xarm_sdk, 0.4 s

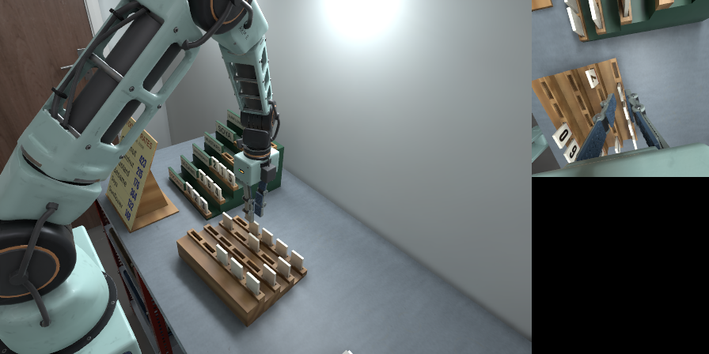R 472 126 943, -1 0 -100, 99 11 -1, 22. Base. Camera 84 -370 1511, 52 62 -58, 78 -62 5
arm.set_servo_cartesian([471.8, 126.4, 943.2, -179.5, -0.3, 96.6])
arm.set_gripper_position(136)
base.move(0.0, 0.0, 0.0)

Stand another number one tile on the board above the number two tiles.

arm.set_servo_cartesian([472.3, 125.4, 905.8, -179.7, -0.3, 96.6])
base.move(-0.2, 0.1, 0.0)
